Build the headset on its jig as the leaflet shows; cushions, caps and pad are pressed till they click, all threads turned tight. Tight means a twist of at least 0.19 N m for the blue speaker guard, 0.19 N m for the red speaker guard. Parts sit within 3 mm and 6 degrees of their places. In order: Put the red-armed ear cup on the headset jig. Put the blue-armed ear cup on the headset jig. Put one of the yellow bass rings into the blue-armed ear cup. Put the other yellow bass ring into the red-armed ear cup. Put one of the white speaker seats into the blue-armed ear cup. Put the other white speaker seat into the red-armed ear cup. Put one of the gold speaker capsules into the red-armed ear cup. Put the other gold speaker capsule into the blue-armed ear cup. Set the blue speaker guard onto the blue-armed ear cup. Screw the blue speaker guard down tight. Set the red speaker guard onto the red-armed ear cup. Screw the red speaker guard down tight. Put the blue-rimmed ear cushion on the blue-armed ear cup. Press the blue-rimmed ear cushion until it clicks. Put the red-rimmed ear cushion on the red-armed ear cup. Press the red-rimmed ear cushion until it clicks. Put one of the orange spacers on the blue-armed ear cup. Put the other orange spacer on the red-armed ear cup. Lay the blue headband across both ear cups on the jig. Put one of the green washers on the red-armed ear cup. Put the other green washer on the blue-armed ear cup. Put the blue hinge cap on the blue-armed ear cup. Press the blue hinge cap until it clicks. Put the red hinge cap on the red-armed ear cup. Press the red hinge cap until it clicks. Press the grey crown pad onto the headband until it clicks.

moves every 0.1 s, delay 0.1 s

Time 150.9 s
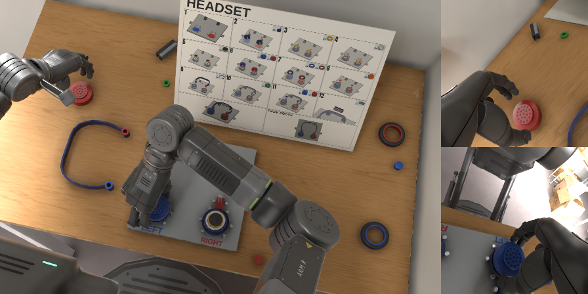C569 R472757319500600500443500418055t516511625i524581625m506581625r490540566l478539559e542716295 L425757390500600500454500411061t515491625i524415626m506416626r490460566l479461560e363717310

R501499498500506500500t499504500i500495500m500495500
R500499499501516500500t500499500i500499500m500495500
R500500499501533500500t500502500i500499500m500499500
R501500499501546500500t501509499i499497500m500498499r500500498l501500499
R502500499500551501500t502515498i499494499m500496498r500500497l501500497
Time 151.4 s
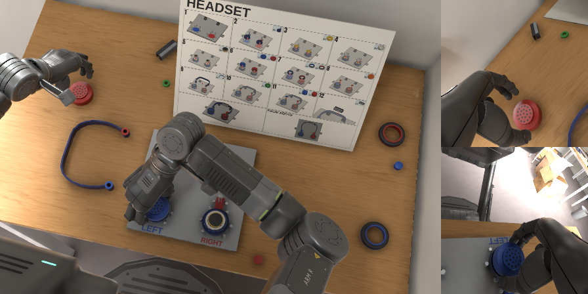C569 R472757319501600500410501456052t514513624i524579625m507579625r490540565l479539559e549719286 L425757390500600500454500411061t515491625i524415626m506416626r490460566l479461560e363717310

R501499499500551501500t503515498i499493499m500494498
R500499499500551500500t503515498i499491499m499491498r500500497e512516459
R500499499501551500500r500500497l500500498
R500499499501551500500l501500498
R500499500501551500500m500492499r500500497l500501498e486523459
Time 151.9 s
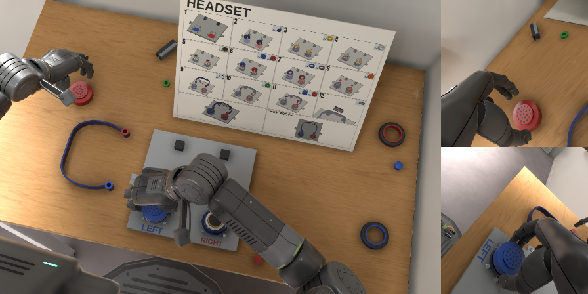C569 R472757319500600500409501543050t515514624i523579625m506578625r490540561l479540555e554727266 L425757390500600500454500411061t515491625i524415626m506416626r490460566l479461560e363717310

R500499500500550500500
R500499500500551500500m500493499r500501497l500500498
R500499500501551500500i500492499l500501498
R500499499501541500500
R500498499501522500500r500501498l500501498
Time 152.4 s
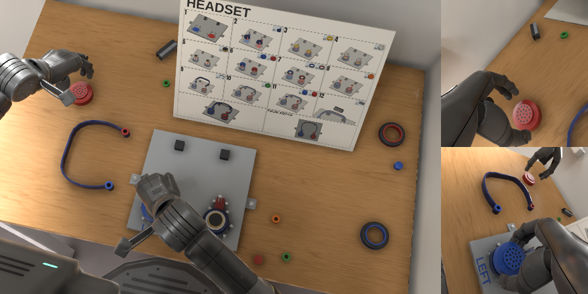C569 R472758319499600500463500593050t515513624i524579625m506578625r490541558l478541552e537739249 L425757390500600500454500411061t515491625i524415626m506416626r490460566l479461560e363717310

R500499500
hold
Rr499502499
Rt502512499i499494499m500495499r499501500
R500499500500499500500t500504500i500498500m500498500r500500501
R500499500500495500500t500499500i500501500m500501500r501499500
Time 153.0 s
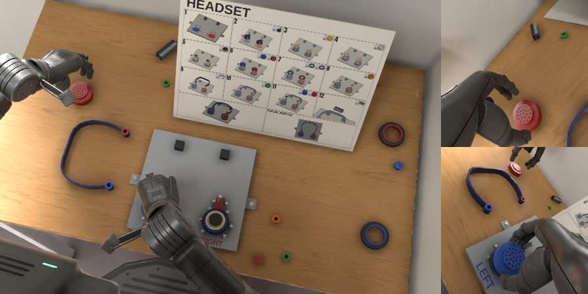C569 R472757319500600500468500595051t515513624i524579625m506578625r490542556l478541551e535739248 L425757390500600500454500411061t515491625i524415626m506416626r490460566l479461560e363717310

R500499500500478500500t500499500i500501500
R500499500499460500500t500499500i500502500m500502500
R501499500499450500500t500498500i500503500m500502500
R502499500500447501500t500496500i500505500m500505500r500499502l500499501
R502499500500447501500r499499504l500499503e526474539
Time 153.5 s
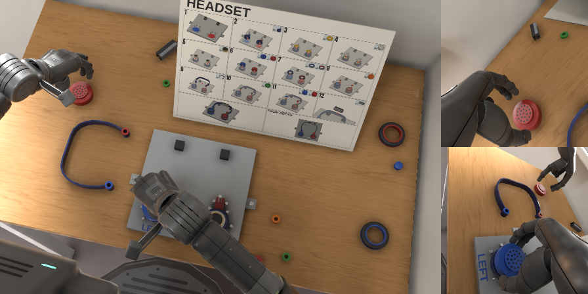C569 R472757319501600500423501564057t515510624i524582625m506581625r491541556l478541551e551731261 L425757390500600500454500411061t515491625i524415626m506416626r490460566l479461560e363717310

R501499500499448501500t500499500r499501505l501498506
R500499500499448501500r499499506
R500499500499447501500t500501500r500499504l500500503
R501499500499447501500r500498503l500500502
R501498499499447500500r500500502l500500502e478487540
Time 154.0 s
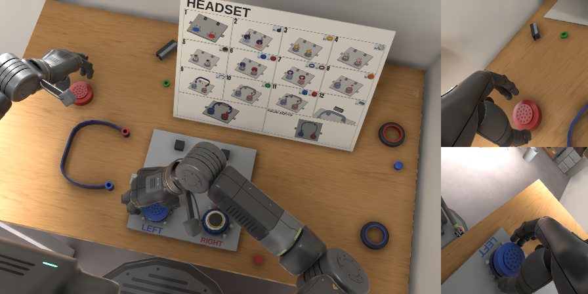C569 R472758319501600499405500469062t515508624i524585625m506585625r490540564l478539557e552720282 L425757390500600500454500411061t515491625i524415626m506416626r490460566l479461560e363717310

R500498499500448500500r500500502
R500499499500451501500l500500502
R501499500500468500500
hold
R501499499500498500500
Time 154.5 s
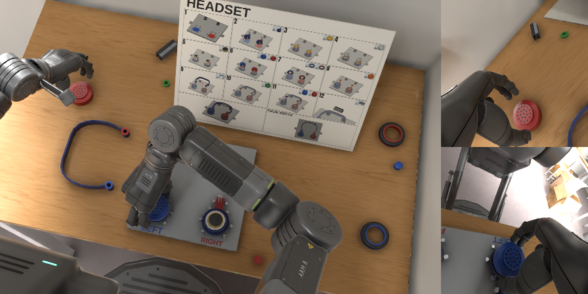C569 R472757319501600499443500418062t515508624i524585625m506585625r490540566l478539559e542715296 L425757390500600500454500411061t515491625i524415626m506416626r490460566l479461560e363717310

hold
hold
R500499499500502500500t500506500i500495500m500495500
R500499498500504500500
R501500498500505500500i500495500m500495500
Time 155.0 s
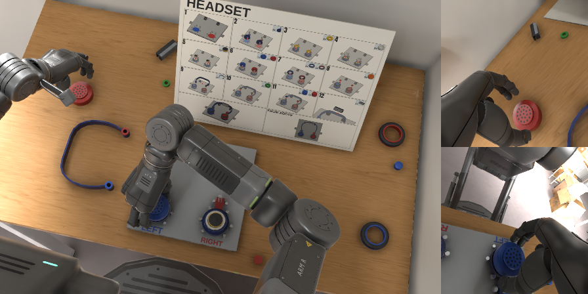C569 R472757319501600499442500419054t515512624i524581625m506581625r490540566l478539560e543716295 L425757390500600500454500411061t515491625i524415626m506416626r490460566l479461560e363717310

R501500499500509500500t500499500i500495500m500495500
R501499499500524500500i499500500m500495500
R500499499500540500500t501504500i500499500m500499500
R501500499501549500500t501512499i500497500m500498499r500501498l501500498
R501500499501551500500t502518498i500493499m500495498r500500497
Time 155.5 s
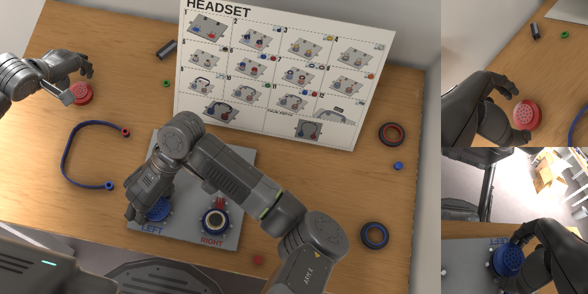C569 R472757319501600499414500448053t514511624i524580625m506579626r490540566l478539560e550720285 L425757390500600500454500411061t515491625i524415626m506416626r490460566l479461560e363717310

R501499499500551500500t502515498m500493498l501500497
R500499499500551500500t503515498i499492499m500491498r500500497
R500499499501551500500r500500497l501500497e503518459
R500499499501551500500r500500497
R500499499501551500500r500500497l500500498
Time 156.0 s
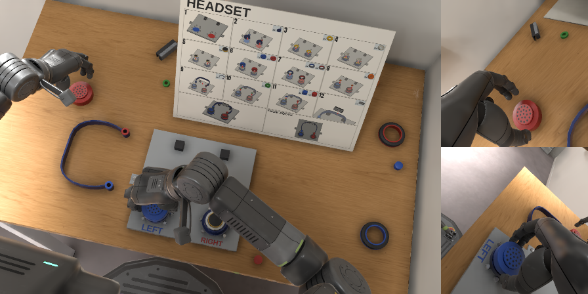C569 R472758319500600499406500534051t515514624i524579625m506579625r490540561l479539555e554728265 L425757390500600500454500411061t515491625i524415626m506416626r490460566l479461560e363717310

R500499500501550500500r500501497l500500498e470526461
R500499500501551500500
R500499500500548500500r500501498l500501498
R500499500500532499500
R500499500500513499500
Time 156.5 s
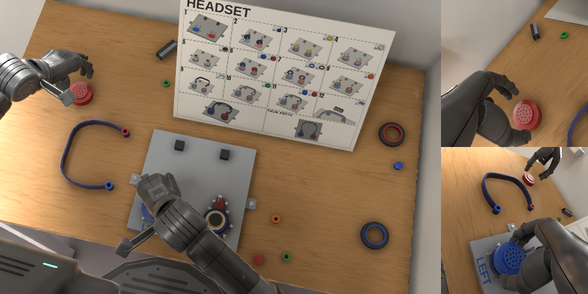C569 R472758319498600499467500594051t515513624i524579625m506579625r491541557l479540552e537739249 L425757390500600500454500411061t515491625i524415626m506416626r490460566l479461560e363717310

R500499500r499501499l500501499
hold
hold
R500499500501499500500t501508500i500496500m500496500
R500499500501495500500t499500500i500499500m500499500r501499500l500499500
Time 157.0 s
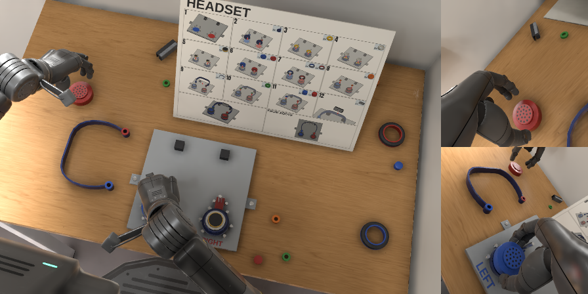C569 R472758319499600500468500595051t515513624i524579625m506579625r490541556l478541551e536739249 L425757390500600500454500411061t515491625i524415626m506416626r490460566l479461560e363717310

R500499500500478500500t500499500i500501500m500501500
R500500500499460500500t500499500i500502500m500502500
R501500500499450500500t500499500i500503500m500503500
R501499500500448501500t500498500i500504500m500503500
R501499500500448501500t500497500i500504500m500504500
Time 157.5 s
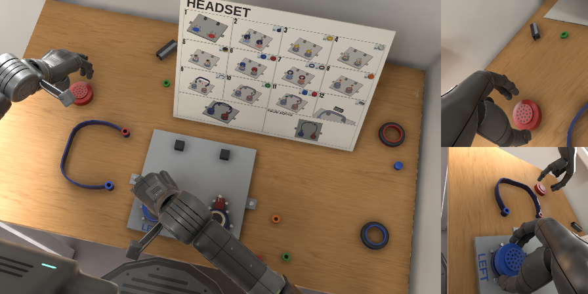C569 R472758319500600499423501564056t515510624i524581625m506581625r491540556l478540551e552730262 L425757390500600500454500411061t515491625i524415626m506416626r490460566l479461560e363717310

R501499500499448501500
R501499500499448500500t500499500r500499502l501500502e503479542
R501499500499447500500r499501505l501498503
R501499499500447501500r499500505l501499505
R501498499500448501500r500499504
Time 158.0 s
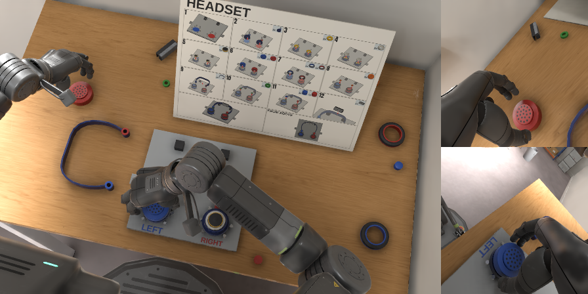C569 R472758319501600499402501478062t515508624i524585625m506585625r490540560l479539554e553719283 L425757390500600500454500411061t515491625i524415626m506416626r490460566l479461560e363717310

R500499499499448500500r500499503l500500502
R500499499499451500500l500500502
R500499500500468500500r500500502
R501499499r500500502l500500502
R501499499500498500500
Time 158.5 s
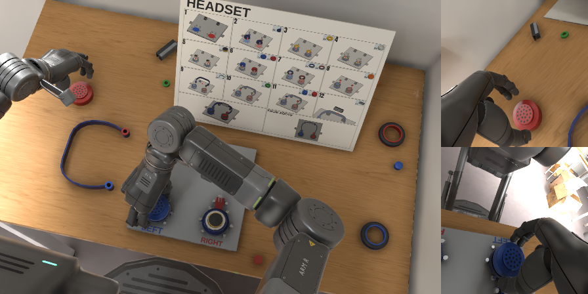C569 R472758319501600500443500418062t515508624i524585625m506585625r490539564l479539558e543714296 L425757390500600500454500411061t515491625i524415626m506416626r490460566l479461560e363717310

Rr500501501l500500502
Rr500501501
R501499499500501500500t500506500i500495500m500495500
R501499499500503500500
R501499499500504500500i500495500m500495500
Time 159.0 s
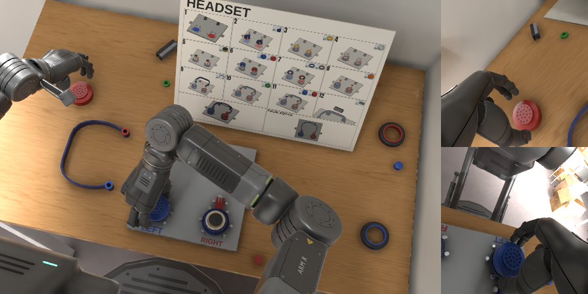C569 R472757319501600499443500418057t515510624i524582625m506582626r490540566l478539560e543714296 L425757390500600500454500411061t515491625i524415626m506416626r490460566l479461560e363717310

R501499499500506500500t500499500i500495500m500495500
R501499499501516500500t500499500i499500500m500495500
R501499499501533500500t500503500i499499500m500499500
R501500499500545500500t501510500i499497500m500498499r500500499l501500498
R501500499500550500500t502516498i500494499m500495498r500500497
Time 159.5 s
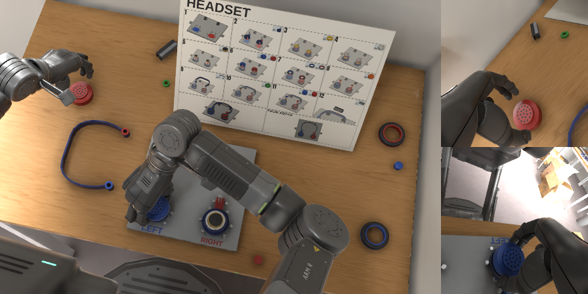C569 R472757319501600499419501441053t514511624i523580625m506579626r490540566l478539560e550717288 L425757390500600500454500411061t515491625i524415626m506416626r490460566l479461560e363717310

R501500499500551500500t502516498i500493499m500493498l501500497
R500499499501551501500i500492499m500491498r500500497l501500497e514516458
R500499499501550501500i499491499r500500497
R500499499501551500500t503514498l501500497
R500499499500551500500t503515498r500500497
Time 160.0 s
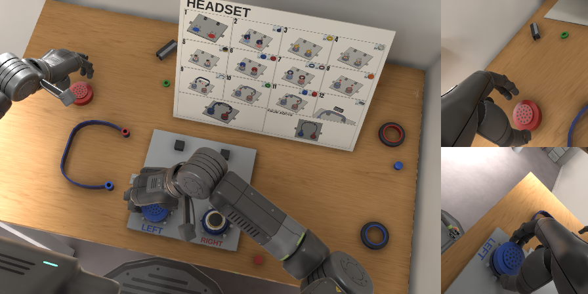C569 R472758319500600499406501534051t514513624i524579625m507579625r491540561l480539555e556725268 L425757390500600500454500411061t515491625i524415626m506416626r490460566l479461560e363717310

R500499500500551500500e476527461
R500499500501551500500i499492499r499500497l500500498
R500499500501551500500
R500499499501541500500
R500499499500521499500r500501499l500501499
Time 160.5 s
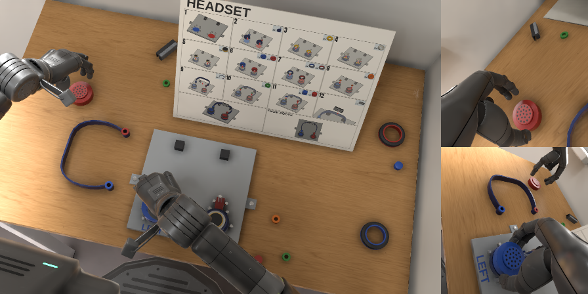C569 R472758319498600499458500591050t515513624i524579625m506578625r490540558l479539553e540738251 L425757390500600500454500411061t515491625i524415626m506416626r490460566l479461560e363717310

R500499500500506499500
hold
Rr500501499l500501499
Rt502512499i500494500m500494499
R500499500500499500500t500504500i500498500m500498500
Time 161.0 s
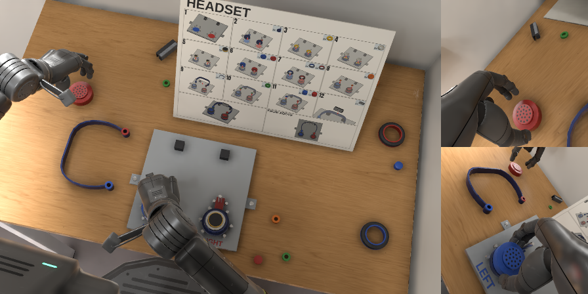C569 R472758319499600500468500595051t515513624i524579625m506578625r490541557l478541551e538738250 L425757390500600500454500411061t515491625i524415626m506416626r490460566l479461560e363717310

R500500500500495500500t500499500i500501500m500501500r500499501l500499501
R500500500500478500500t500499500i500501500m500501500
R500500500500460500500t500499500i500502500m500502500
R501500500500450500500t500498500i500503500m500502500
R501500500499448500500t500496500i500504500m500504500
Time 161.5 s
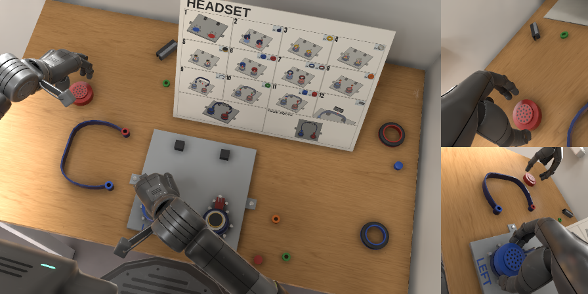C569 R472758319500600499436500577055t515510624i524580625m506580625r490540558l478540552e550732259 L425757390500600500454500411061t515491625i524415626m506416626r490460566l479461560e363717310

R501499500499448501500t500496500
R501498500499448501500t500499500i500502500m500503500r500500502l501500502
R501498499500447501500m500502500r500499503l500500503e502480540
R500499499500447501500i500501500r500501505
R500499499499448501500t500501500r500500504l500500502
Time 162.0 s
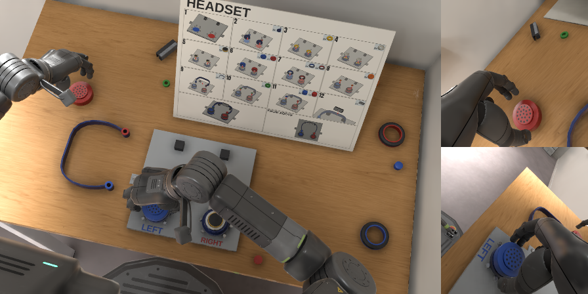C569 R472758319501600499400501496062t515508624i524584625m506585625r490540560l478540554e555720279 L425757390500600500454500411061t515491625i524415626m506416626r490460566l479461560e363717310

R500498500499448500500
R500499499500448500500r500500502l500500502
R500499499500451500500r500500502
R501499499500468500500
R501499499500487500500r500500502l501500502
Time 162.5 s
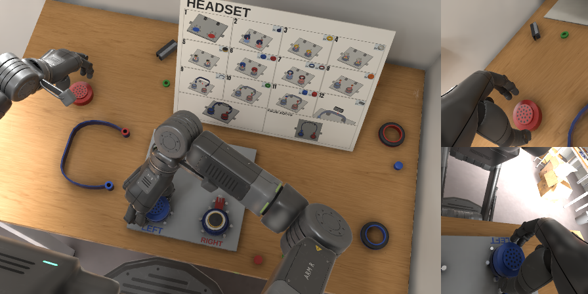C569 R472758319501600500439501421062t515508624i524585625m506585625r490540564l478540557e544713297 L425757390500600500454500411061t515491625i524415626m506416626r490460566l479461560e363717310

Rl501499502
hold
Rl500500501
R500499500
Rt500503500i500497500m500497500
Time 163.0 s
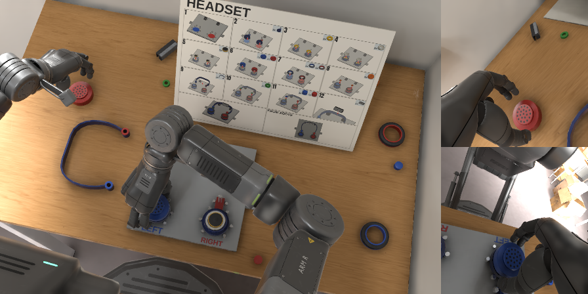C569 R472758319501600500443500418062t515508624i524585625m506585625r490540566l479539559e544713297 L425757390500600500454500411061t515491625i524415626m506416626r490460566l479461560e363717310

R501499500500502500500t500505500i500495500m500495500
R501499499500503500500t500505500i500495500m500495500
R501499499500505500500t500505500i500495500m500495500
R501499499500509500500t500499500i500499500m500495500
R501499499500524500500t500499500m500495500
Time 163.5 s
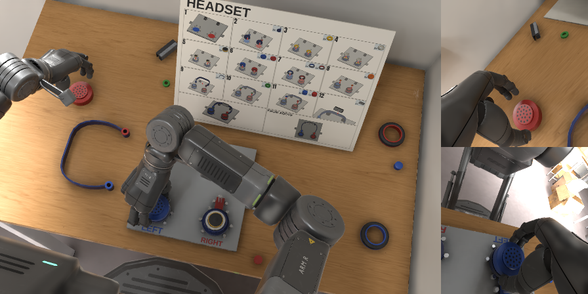C569 R472758319501600499437500422053t515512624i524580625m506579626r490540566l479539559e545714296 L425757390500600500454500411061t515491625i524415626m506416626r490460566l479461560e363717310

R501500499500540500500t501505500i500497500m500498499
R501500499501549500500t501512499i499495499m500497498r500500497l500500498
R501499499501551500500t502517498i499493499m500494498l501500497
R501499499500551501500
R500499499500551501500i499492500m499492499r500500497l501501497
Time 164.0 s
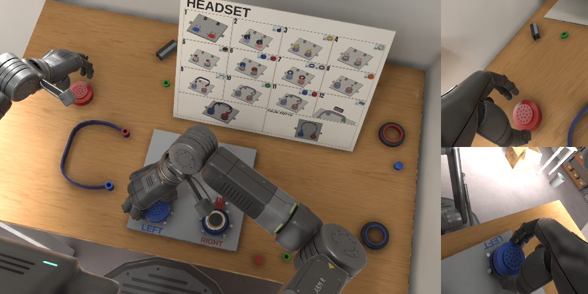C569 R472758319501600499402501482051t514513624i524579625m507579625r491540564l479539557e556720279 L425757390500600500454500411061t515491625i524415626m506416626r490460566l479461560e363717310

R500499499501550500500e504518460
R500499499501551500500r500500497l500500498
R500500499501551500500i500492499r500500497l500500498
R500500500500551500500
R500499500500551500500r499501497l500501498
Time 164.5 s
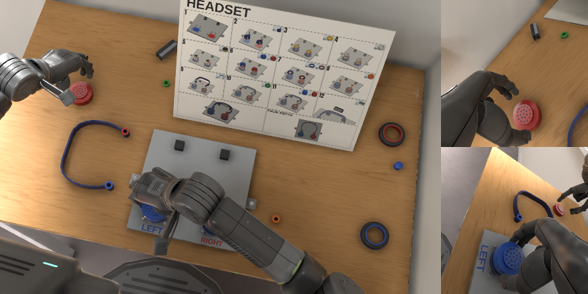C569 R472758319499600499424500565050t515513624i524579626m506578625r491540560l479540554e552730260 L425757390500600500454500411061t515491625i524415626m506416626r490460566l479461560e363717310

R500499500501548500500
R500499499501532499500
Rr500501499l500501498
hold
R500499500500500500500
